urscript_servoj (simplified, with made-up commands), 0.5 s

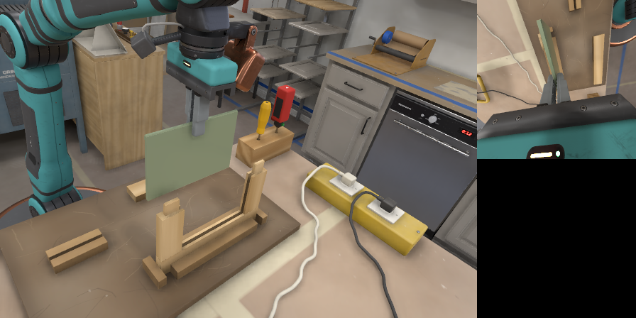R joints -17 4 67 -1 109 -79, 627 167 315, 1 0 -100, -100 -10 -1, 5. Camera 1015 -85 584, -60 56 -57, 59 79 15
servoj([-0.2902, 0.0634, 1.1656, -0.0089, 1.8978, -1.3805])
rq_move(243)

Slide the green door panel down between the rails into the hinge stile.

servoj([-0.3553, 0.1395, 1.0432, -0.0082, 1.9414, -1.3158])
rq_move(255)
